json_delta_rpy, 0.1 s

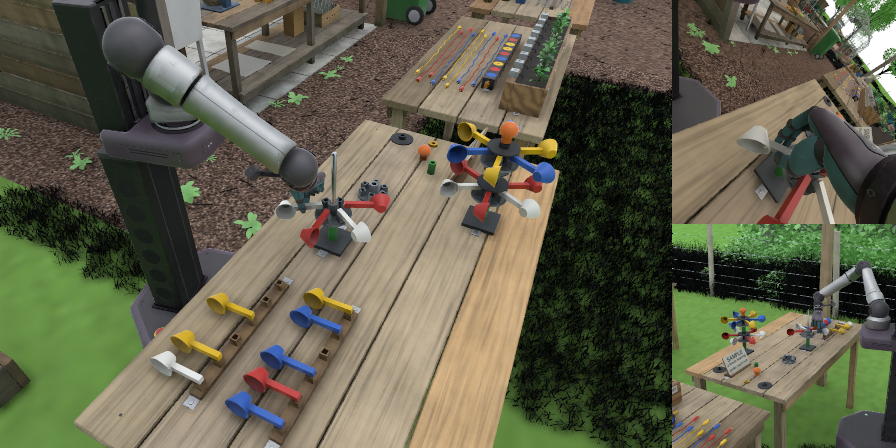R 432 -127 126, 2 8 -100, -19 98 8, 9, tips 14 34 124, 24 57 125, 7 59 125, -10 43 56, -22 41 51. Base. Camera 689 -953 827, -15 73 -66, 97 22 2

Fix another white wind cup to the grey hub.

{"arm": {"position": {"x": 0.2, "y": -0.4, "z": 5.2}, "grip": 0.19, "thumb": {"thumb_x": 0.0, "thumb_y": -3.9, "thumb_z": 0.1}, "index": {"index_x": 0.1, "index_y": 5.1, "index_z": -0.2}, "middle": {"middle_x": 0.0, "middle_y": 3.9, "middle_z": 0.3}, "ring": {"ring_x": 0.1, "ring_y": -0.6, "ring_z": 1.0}}}
